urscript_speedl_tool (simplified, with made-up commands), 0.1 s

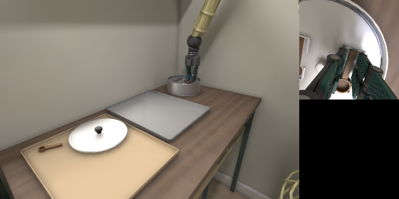R 265 319 1076, 0 100 -1, 74 0 -67, 20. Base. Camera 408, -1 40 92, 100 1 0

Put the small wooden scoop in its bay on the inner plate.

speedl(in_tool([-0.024, -0.004, -0.042, 0.00, 0.00, 0.00]), a=5)
rq_move(195)
set_base([0.000, 0.000, 0.00])
